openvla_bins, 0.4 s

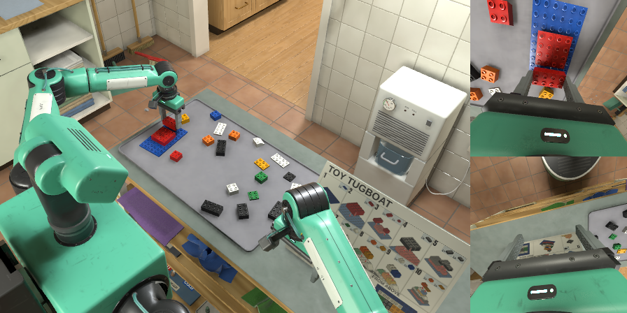R 136 237 1026, -1 69 72, -69 -52 50, 110. L -235 -129 1646, 0 70 71, -81 -42 41, 63. Base. Camera 1158, 1 -69 -72

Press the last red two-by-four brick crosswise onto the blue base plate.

128 128 128 128 128 128 255 126 136 139 128 127 127 117 128 128 128
